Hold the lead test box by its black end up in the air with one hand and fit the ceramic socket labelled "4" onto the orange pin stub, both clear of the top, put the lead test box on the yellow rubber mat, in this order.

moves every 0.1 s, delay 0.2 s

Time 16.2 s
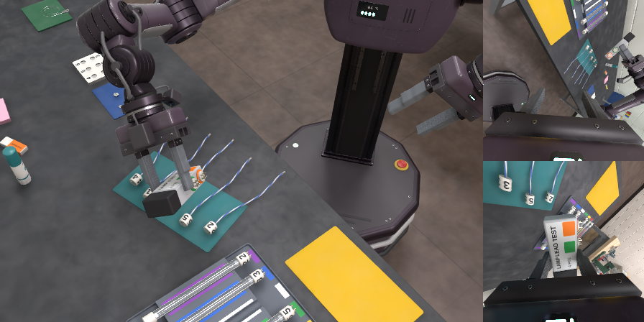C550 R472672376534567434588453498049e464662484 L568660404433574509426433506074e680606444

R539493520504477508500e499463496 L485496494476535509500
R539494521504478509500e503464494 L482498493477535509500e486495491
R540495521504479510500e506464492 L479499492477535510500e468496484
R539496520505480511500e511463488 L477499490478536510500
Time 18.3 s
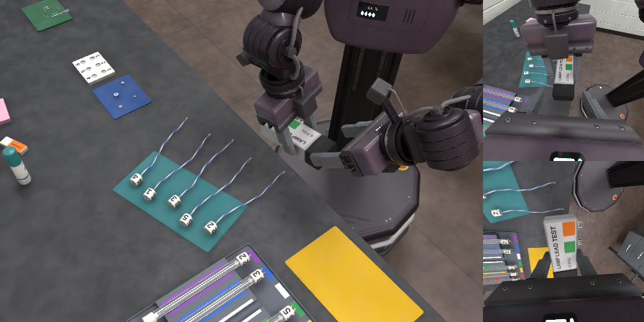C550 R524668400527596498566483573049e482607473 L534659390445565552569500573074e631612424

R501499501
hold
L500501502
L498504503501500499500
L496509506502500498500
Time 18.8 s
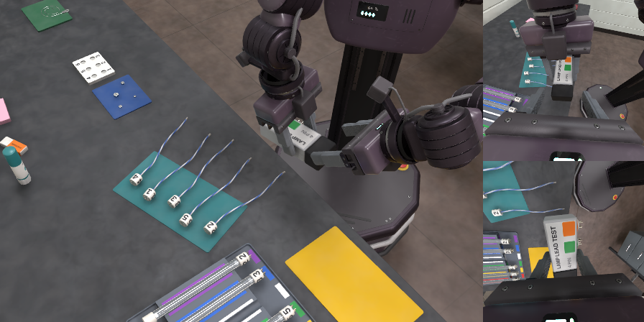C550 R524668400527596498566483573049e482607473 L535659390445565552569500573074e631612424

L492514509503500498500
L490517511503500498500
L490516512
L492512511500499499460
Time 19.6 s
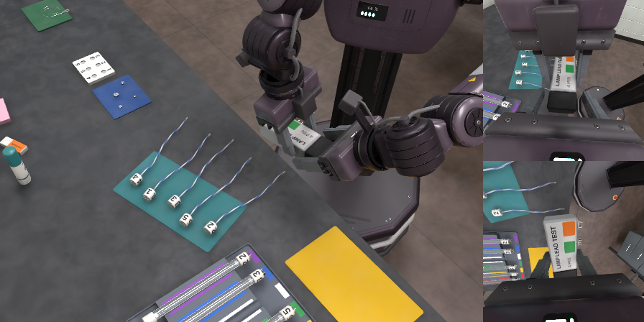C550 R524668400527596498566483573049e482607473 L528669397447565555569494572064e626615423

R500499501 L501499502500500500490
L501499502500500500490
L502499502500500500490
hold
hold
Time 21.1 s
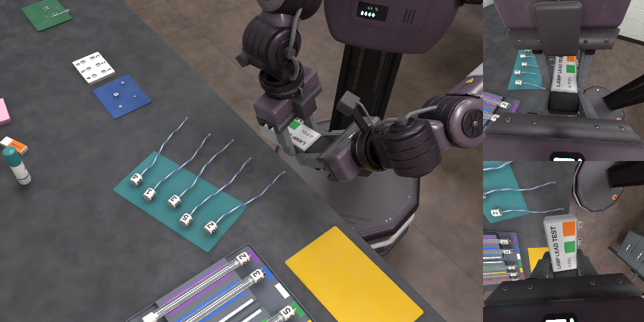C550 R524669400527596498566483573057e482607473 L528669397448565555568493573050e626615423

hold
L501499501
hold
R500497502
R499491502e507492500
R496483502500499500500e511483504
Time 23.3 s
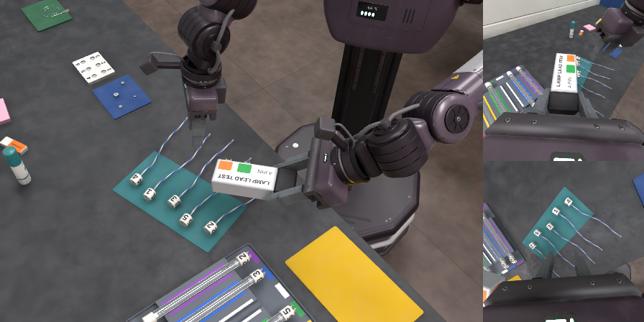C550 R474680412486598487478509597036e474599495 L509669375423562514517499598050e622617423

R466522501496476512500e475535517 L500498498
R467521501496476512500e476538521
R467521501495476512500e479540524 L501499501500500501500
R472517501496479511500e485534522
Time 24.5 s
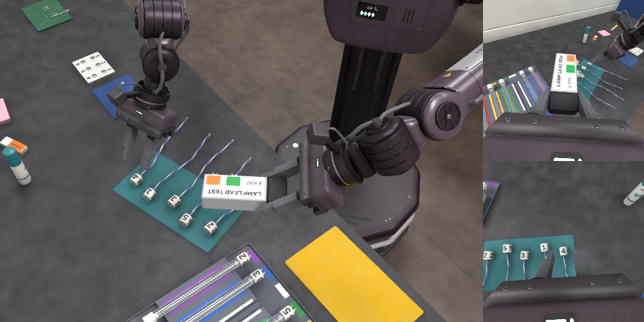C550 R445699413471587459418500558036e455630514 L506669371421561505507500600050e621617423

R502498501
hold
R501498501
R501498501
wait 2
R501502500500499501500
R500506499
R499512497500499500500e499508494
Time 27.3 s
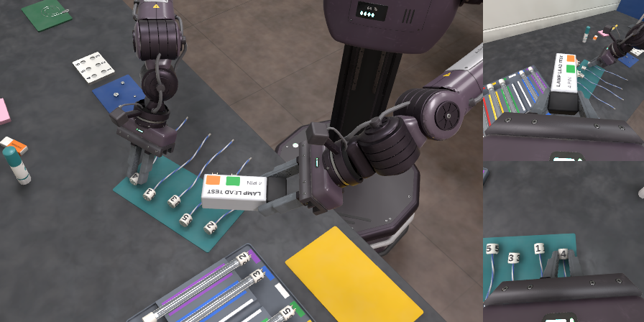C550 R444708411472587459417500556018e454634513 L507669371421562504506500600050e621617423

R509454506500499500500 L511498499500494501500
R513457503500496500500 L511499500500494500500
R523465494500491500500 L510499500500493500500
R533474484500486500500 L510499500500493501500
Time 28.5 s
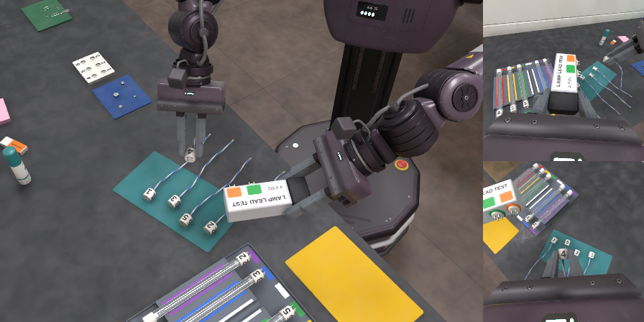C550 R478673396496587450400500507018e459620501 L515669370422561487483500599050e632610425

R523491479500490500500
R513495480
R506498486499499500500
R503499492
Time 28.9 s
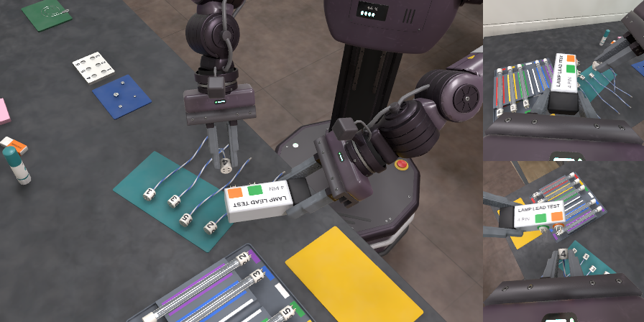C550 R492668385508587451401500484018e465615491 L515669369422561487483500599050e632610425

R502499497
hold
hold
hold
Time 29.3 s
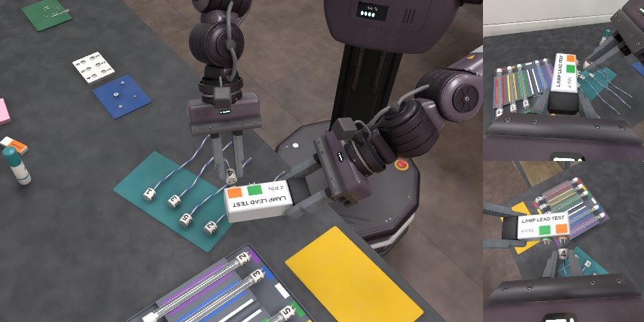C550 R493668380508586450401500483018e468614487 L515669370422561487483500599050e632610425

hold
R501499500
R501498498501500500500
R502498497
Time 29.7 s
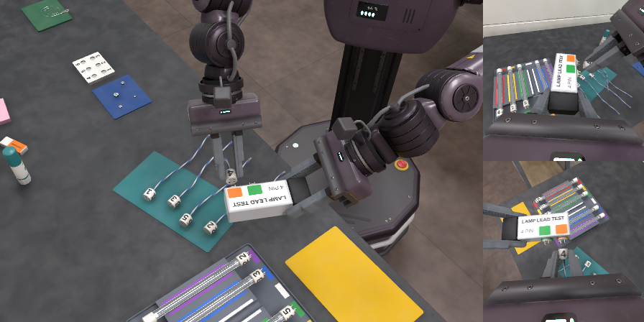C550 R493668380508586450401500483018e468614487 L515669370422561487483500599050e632610425

R502499495
R502499495 L501498502500501500500
R502499497 L501498503
R501499498 L500498505500503501500
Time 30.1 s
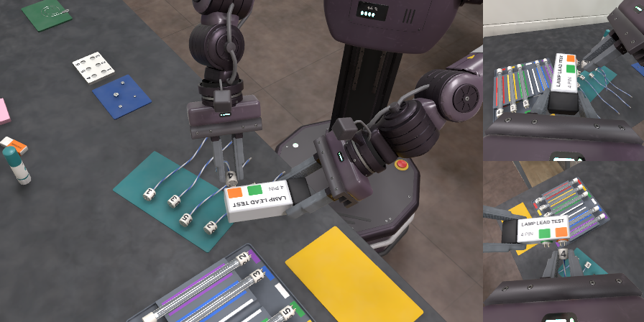C550 R494668378508587451401500483018e469614484 L515669370422561487483500599050e632610425

R502499497 L500498507500504501500
R502499496499500500500 L500499508500505501500
hold
hold
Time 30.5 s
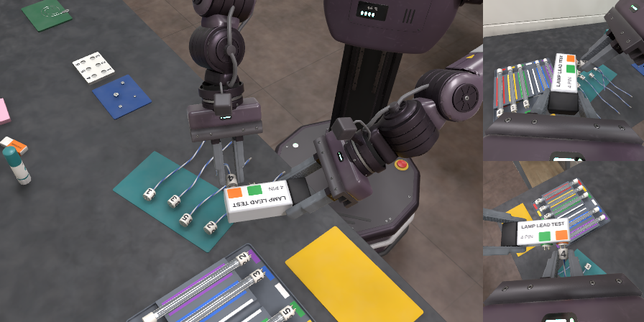C550 R494668377508587452402500483018e470614483 L515669369422561487483500599050e632610425

hold
R501498497 L499498509500506501500
L499498510
R502499495498501500500 L499499511501508501500
R502499494 L499499513501510501500
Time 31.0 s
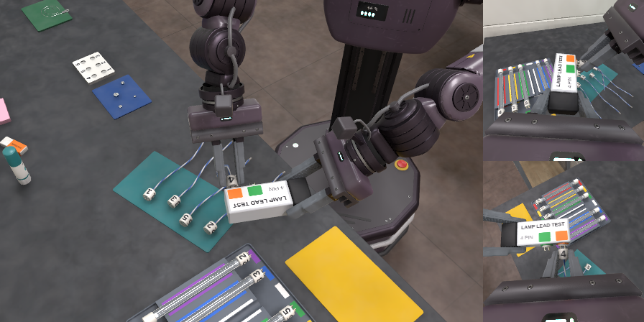C550 R494668377508587452402500482018e470614483 L515669369422561486483501599050e632610425

R502498493497500499500 L499499515501511501500
R502498492 L498498516501512501500
R502498493 L498499516501512501500
L497499516501512502500
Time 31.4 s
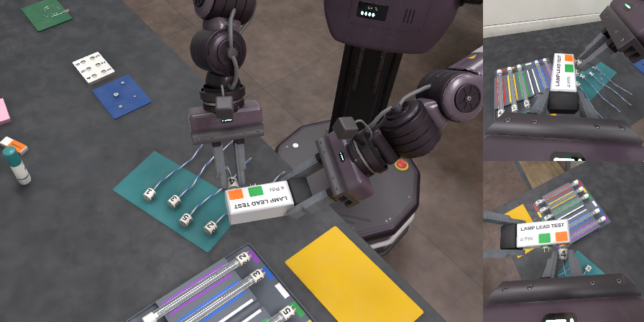C550 R494668376509587451402500482018e470614483 L516669369422561488486501599051e632610425

hold
R501498494
hold
hold
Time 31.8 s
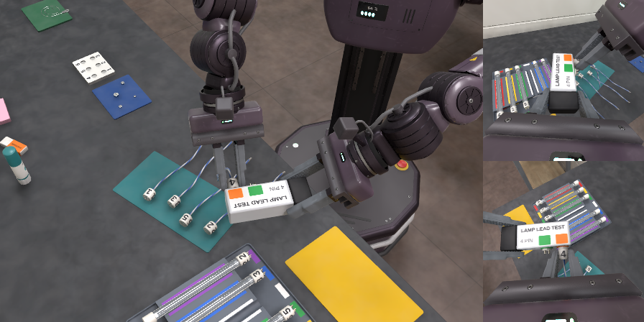C550 R494668375509587451402500482018e471614482 L516669370422561490488501599051e632611425

R501498496 L497499513501508501500
R501498497498501500500 L497499512501506501500
R501498498499501500500 L498498508502502501500
R501498500 L499498504502499501500
R502499502500501500500 L500499500501498501500
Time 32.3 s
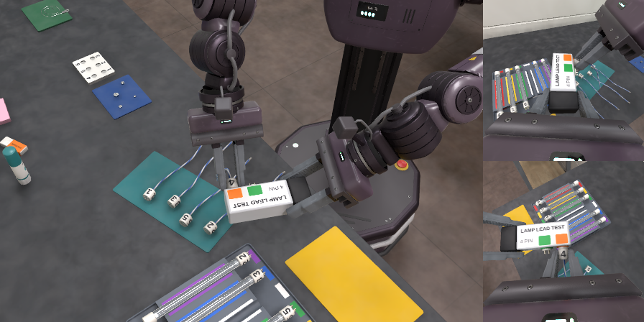C550 R494668376509587451402500482018e471614482 L516669370422561490488501599051e632611425

R502499503 L501500498500497501500
R502498503 L502499497500497501500
R501498503501499500500 L502499498500497500500
hold
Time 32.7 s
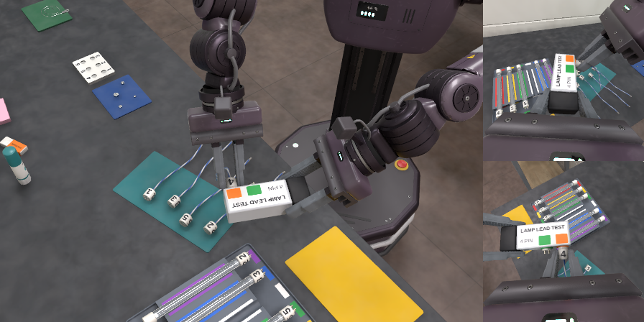C550 R494668376508587451401500483018e471614482 L515669370422561487484500599050e632611425

hold
hold
L503499497499498500500
R502499503500500500500
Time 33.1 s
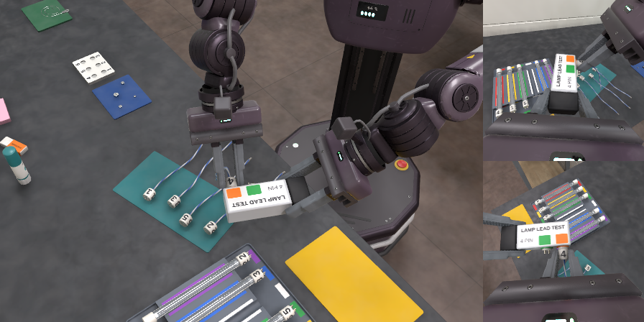C550 R494668376508587452401500483018e471614482 L515669370422561487483499599050e632611425

R502499502 L502499499
R501499502500500500513 L502499500500499500500
R501498502
R501498501
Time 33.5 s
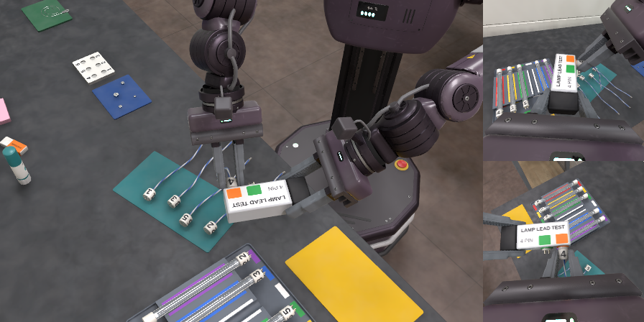C550 R494668376508587452401500483018e471614482 L515669370422561487483499599050e632611425

hold
L501498502
hold
hold
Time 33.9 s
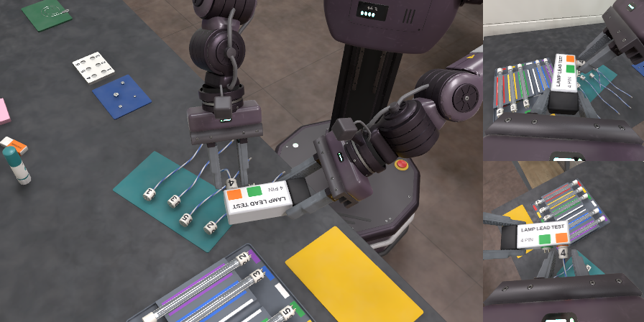C550 R494668376508587452401500483031e471614482 L515669369422561487483500598050e632611425

hold
hold
R501497503
R501493506
R498486510 L505499499499502501500
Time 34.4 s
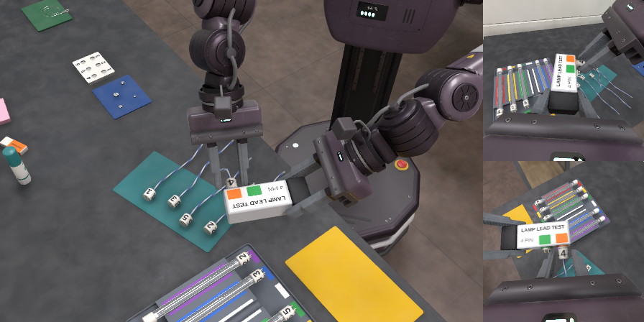C550 R494668376508587452401500483031e471614482 L515669369422561487483500598050e632611425

R494481512 L511500497499504501500
R487479509 L522502492500508501500
R480480503 L533503487500512501500
R480484499 L540504482500514501500
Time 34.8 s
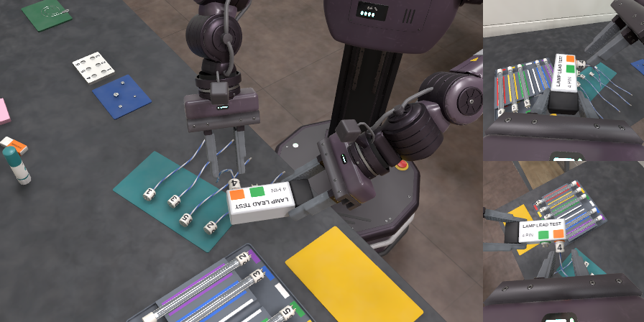C550 R491661380508587451401500483031e470612486 L518669368421561490488500599050e635612424

R486490499 L543505481500516501500
R492495500 L544505482500516501500
L544506482499516501500
L538511485499514501500
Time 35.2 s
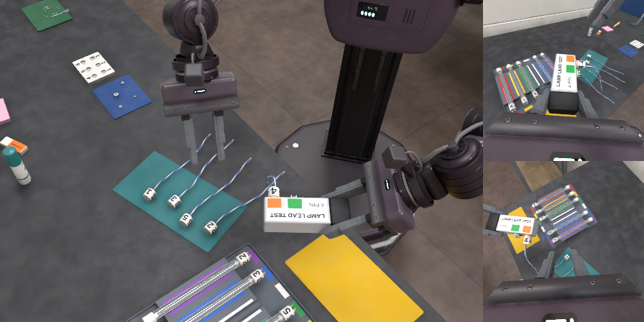C550 R484656380508587452401500483031e470610486 L533671361420560506507500600050e639617421

L531518488500511501500
L519529493500507501500
L508540498
L502545502500501500500
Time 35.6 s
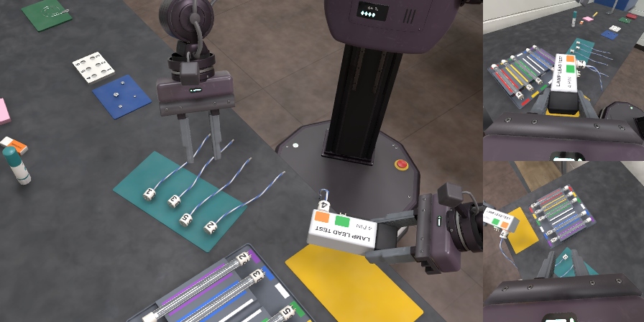C550 R483656380508587452401500483031e470610486 L550677353423559522528501596050e639627418

L501545502500500500500
L501540501
L501532502
L500522502
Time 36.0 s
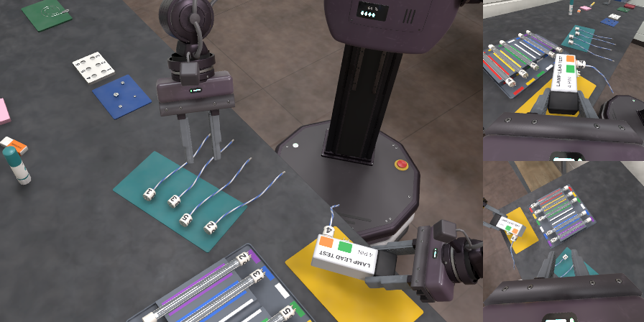C550 R483656380508587452401500483031e470610487 L552696352423559525531501595050e636639416

L501514502
L501507502
L501503502
L501500502
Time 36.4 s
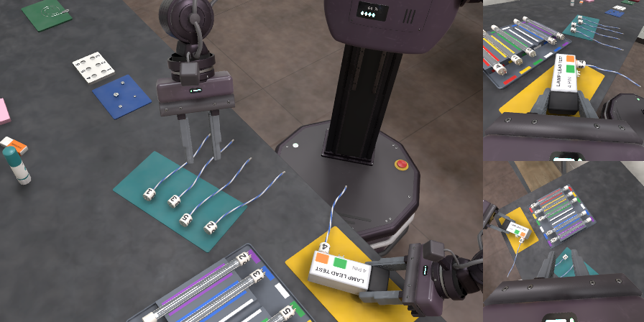C550 R483656380508587452401500483031e470610487 L552708352423559524531501595050e633647416

hold
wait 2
L501500502500500500524
hold
hold
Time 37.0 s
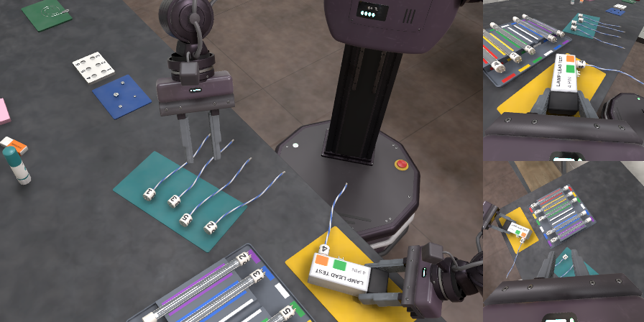C550 R483656380508587452401500483031e470610486 L552709352423560524531501595050e633647416

hold
L501498502
hold
hold
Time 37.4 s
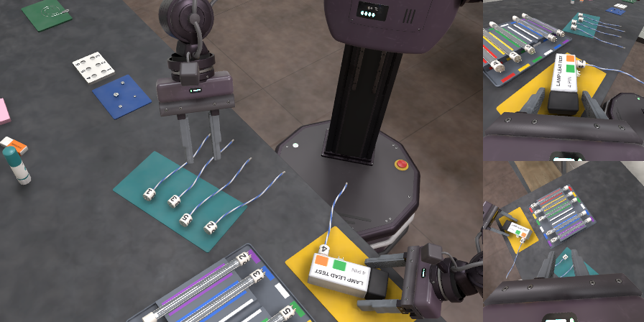C550 R483656380508587452401500483031e470610486 L551709352424560524531501595074e633648416

L501495502
L501489502
L504479501
L508470501
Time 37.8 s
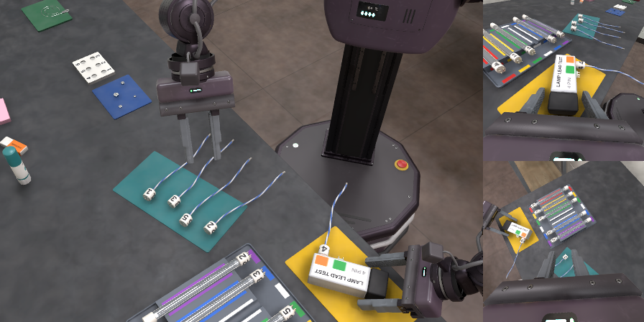C550 R483656380508587452401500483031e470610486 L551708352423559524531501595074e633647416

L514464499
L517464497
L515472497
L510482499
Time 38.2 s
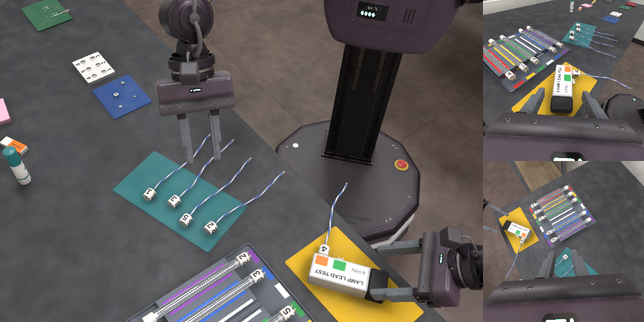C550 R483656380508587452401500483031e470610486 L557693351423560524530501595074e639637416

L506491500
hold
hold
hold
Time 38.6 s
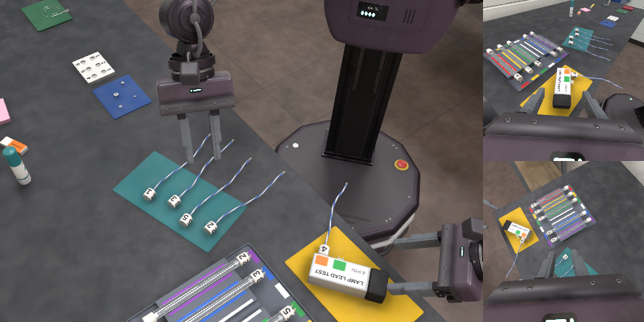C550 R483656380508587452401500483031e470610486 L559688350423559524531501595074e640635417

hold
hold
L500499503
hold
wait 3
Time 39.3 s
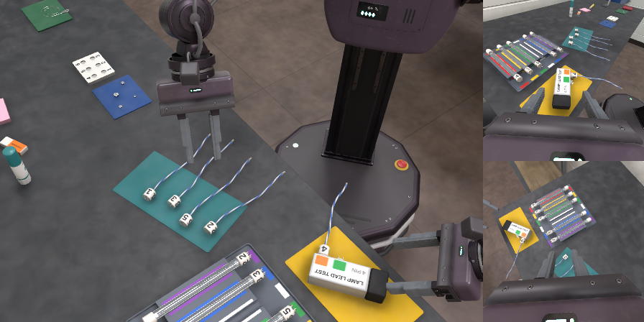C550 R483656380508587452401500483031e470610486 L559688350423559524531501595074e640635417

hold
hold
hold
hold
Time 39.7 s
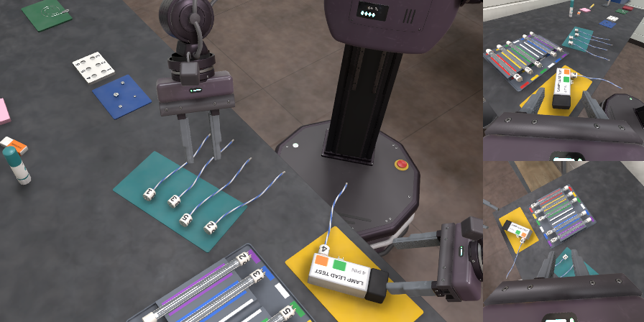C550 R483656380508587452401500483031e470610486 L559688350423559524531501595074e640635417

hold
hold
hold
hold
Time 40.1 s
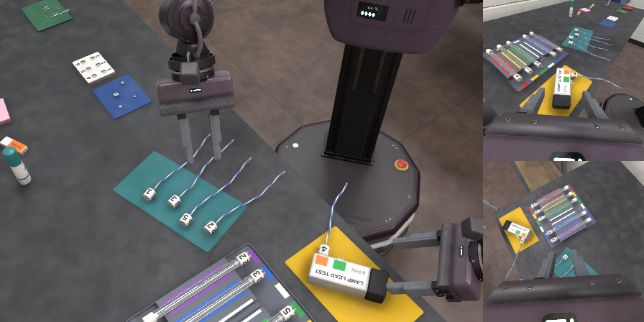C550 R483656380508587452401500483031e470610486 L559688350423559524531501595074e640635417

done
